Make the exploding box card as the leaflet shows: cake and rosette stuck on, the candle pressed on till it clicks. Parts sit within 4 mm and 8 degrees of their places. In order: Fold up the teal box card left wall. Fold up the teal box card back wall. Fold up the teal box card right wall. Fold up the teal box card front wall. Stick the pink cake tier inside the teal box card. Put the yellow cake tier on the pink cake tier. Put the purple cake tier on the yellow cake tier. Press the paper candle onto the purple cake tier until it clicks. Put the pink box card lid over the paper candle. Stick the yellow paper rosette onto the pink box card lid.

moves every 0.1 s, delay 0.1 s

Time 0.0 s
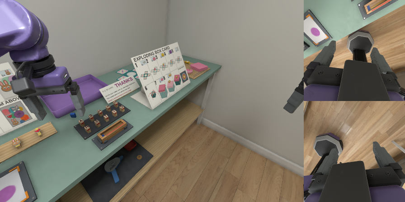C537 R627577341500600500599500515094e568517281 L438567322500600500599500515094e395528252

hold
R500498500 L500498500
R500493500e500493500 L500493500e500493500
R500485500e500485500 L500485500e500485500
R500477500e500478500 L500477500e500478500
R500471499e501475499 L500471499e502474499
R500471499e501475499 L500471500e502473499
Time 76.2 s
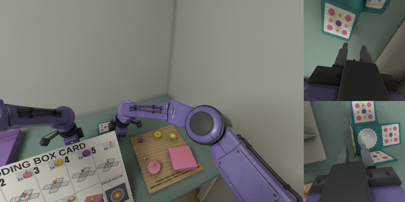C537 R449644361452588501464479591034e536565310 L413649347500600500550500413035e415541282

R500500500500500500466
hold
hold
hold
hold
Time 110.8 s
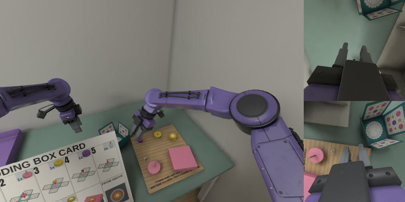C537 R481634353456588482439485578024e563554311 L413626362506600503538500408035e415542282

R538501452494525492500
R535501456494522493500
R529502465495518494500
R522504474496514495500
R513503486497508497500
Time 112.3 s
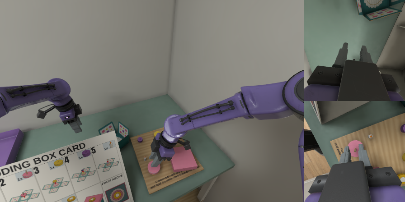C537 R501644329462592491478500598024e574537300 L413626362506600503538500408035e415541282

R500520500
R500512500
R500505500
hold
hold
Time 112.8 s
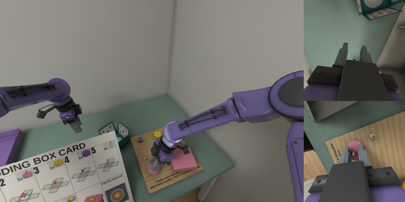C537 R501650329462592492478500598024e573540303 L413626362506600503538500408035e415542282

R500500499500500500476
hold
R500500500
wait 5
R500499500
R500492500
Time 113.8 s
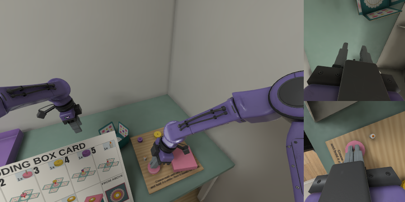C537 R501650329462592492478500598005e573539303 L413626362506600503538500408035e415542282

R500484500
R500480499
R500482499
R500489500
R500495501
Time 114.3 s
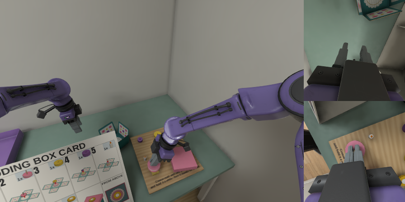C537 R501644329462592492478500598005e574536300 L413626362506600503538500408035e415542282

hold
hold
hold
R500500499
R499500497
R496501492500498500500e505505502
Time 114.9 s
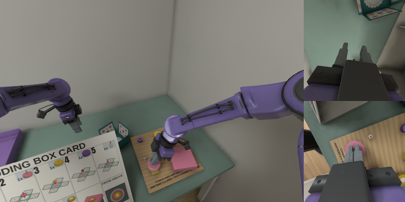C537 R501642329462592492478500598005e575536300 L413626362506600503538500408035e415542282

R493502487500496500500e511513506
R491502484500494500500e520523510
R493501487500495500500e529533512
R497499496500498500500e537545512
R504498507500502501500e539550508
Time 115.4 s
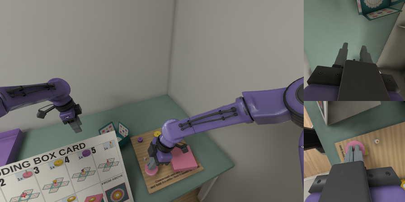C537 R498643323463592489472500596005e585547304 L413626362506600503538500408035e415542282

R509498515500505501500e536546503
R511498517500506500500e526535500
R508499512500505500500e515521499
Re505510500
hold
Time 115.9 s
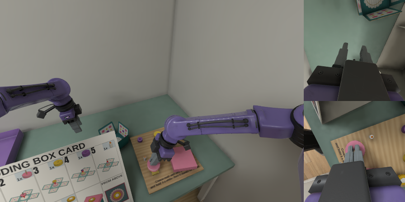C537 R501642329462592491478500598005e595561305 L413626362506600503538500408035e415541282

hold
hold
R499487501500503500500
R495475504500506500500
R483466512500511499500
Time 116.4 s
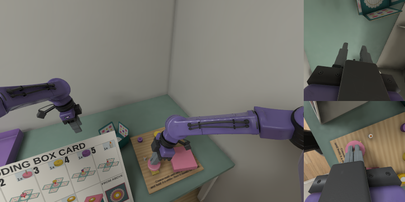C537 R501641329462592492480500598005e595561304 L413626362506600503538500408035e415542282

R469467521500515499500
R456476531500516500500e458485513
R449488537501516500500e450494516
R446496539501515501500
R446498539501515501500
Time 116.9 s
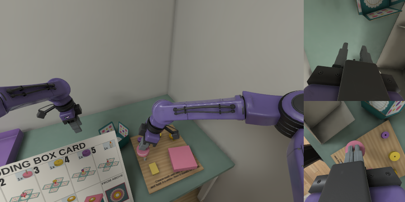C537 R487629340462593500501501600005e582553308 L413626362506600503538500408035e415541282

R446498539501515501500
R446498539501514500500
R447498538501514500500
R450498536501514501500
R459498530502512501500
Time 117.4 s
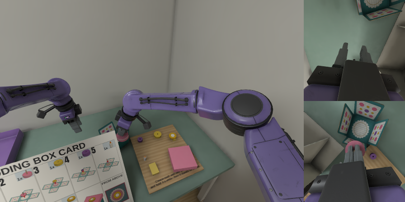C537 R460628359464593509526501597005e547559311 L413626362506600503538500408035e415541282

R471499522502508501500
R484500512
R494500505501502500500
hold
hold
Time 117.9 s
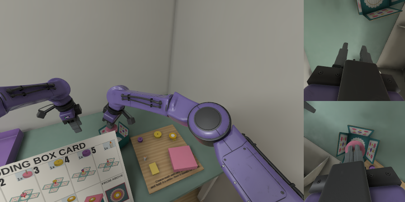C537 R449627366464592514535500594005e535563309 L413626362506600503538500408035e415541282

hold
R502511501
R504521501e504512504
R504530501
R502533501
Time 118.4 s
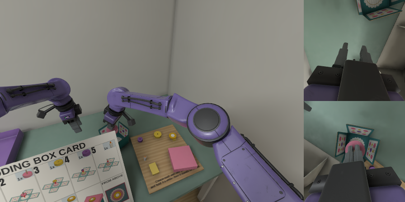C537 R450631367465593514535499594005e536565310 L413626362506600503538500408035e415541282

R501534500
R500534500
R500532499
R500529499
R500522500
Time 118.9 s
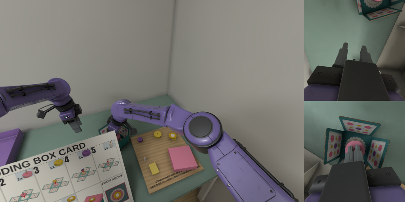C537 R450646367465593514535500594005e535573311 L413626362506600503538500408035e415541282

R500517500
R500513500
R501512500
R500507500
hold
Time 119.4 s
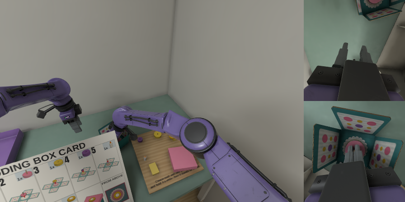C537 R450654367464592514535500594005e533578310 L413626362506600503538500408035e415541282

hold
hold
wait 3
R501504500
R501501500
R501499500
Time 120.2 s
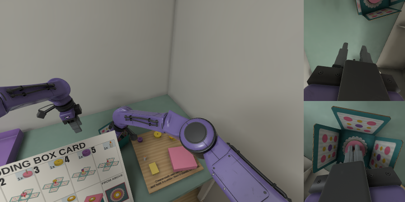C537 R450654367464592514535499594005e533578311 L413626362506600503538500408035e415542282

R500496500
R500496500500500500500
hold
hold
hold
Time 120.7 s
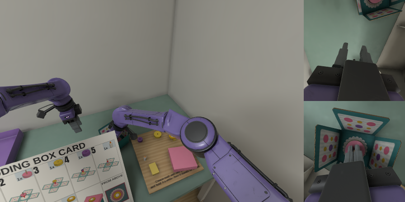C537 R450653367464592514535499594005e533577310 L413626362506600503538500408035e415541282

R501497500
R501495500
R500499500
R500506499
R500511499
R500511500
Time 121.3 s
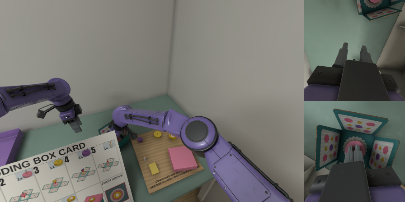C537 R450653367464592514535500594005e533577310 L413626362506600503538500408035e415541282

R500508500
hold
hold
hold
hold
hold
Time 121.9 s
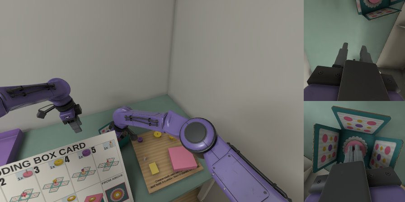C537 R450654367464592514536499593005e533577311 L413626362506600503538501408035e415542282

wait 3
R500505500
R500502500
R500499500
R500496500
hold
hold
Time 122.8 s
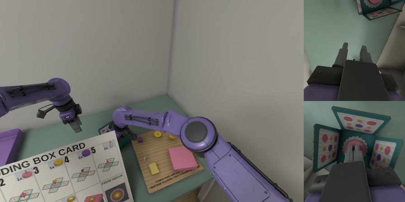C537 R450653367464592514535499594005e533576310 L413626362506600503538500408035e415541282

hold
hold
hold
R500503500
R500505500
hold
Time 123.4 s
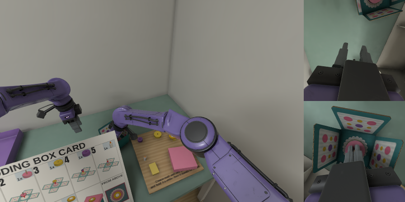C537 R450653367464592514535500594005e533577310 L413626362506600503538500408035e415541282

R501502500
hold
hold
R501502500500500499519
hold
hold
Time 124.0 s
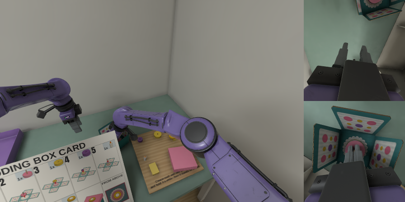C537 R450654367464592514535500594005e533577310 L413626362506600503538500408035e415541282

R500500500
hold
hold
R500498500
R500493500e502500502
R500486500
